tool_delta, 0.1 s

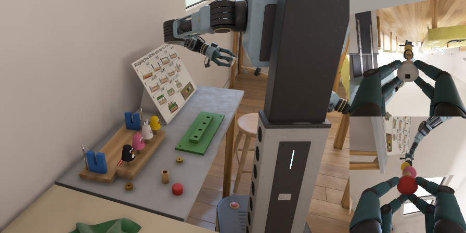R 587 541 1221, -81 -24 54, 17 -97 -18, 28, tips 19 -23 130, 19 21 130, -19 5 130, -19 -4 131. L 267 446 1412, 81 27 -51, 54 -3 84, 23, tips 19 20 130, 19 -20 130, -19 -19 130, -19 20 130. Base. Camera 631, -1 47 88, 100 3 0

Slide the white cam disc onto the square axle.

R500500500499500500485t499533483i508452461m500457456r500544453 L496503500500494508485t499490497i500516494m500516494r500484494 B500500500
